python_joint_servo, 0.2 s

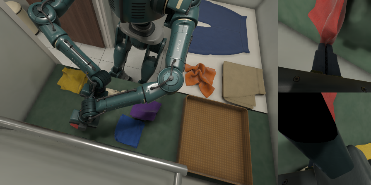R joints 86 -1 -109 77 62 -84 65, 521 8 887, 42 -28 -86, 25 -88 41, 3. L joints 77 18 -93 66 74 -51 -107, 634 41 885, 39 -28 -87, -27 87 -40, 2. Torso joints 420. Base. Camera 575 290 1530, -33 -13 -93, -48 88 5
right.servo_j([1.500, -0.011, -1.904, 1.350, 1.085, -1.466, 1.134])
right.gripper.move(0.003)
left.servo_j([1.349, 0.318, -1.622, 1.147, 1.286, -0.884, -1.872])
left.gripper.move(0.002)
torso.move(0.420)
base.move(0.000, 0.000, 0.000)

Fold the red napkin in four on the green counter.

right.servo_j([1.455, -0.077, -1.917, 1.286, 1.061, -1.444, 1.152])
right.gripper.move(0.006)
left.servo_j([1.318, 0.377, -1.636, 1.195, 1.252, -0.855, -1.867])
left.gripper.move(0.005)
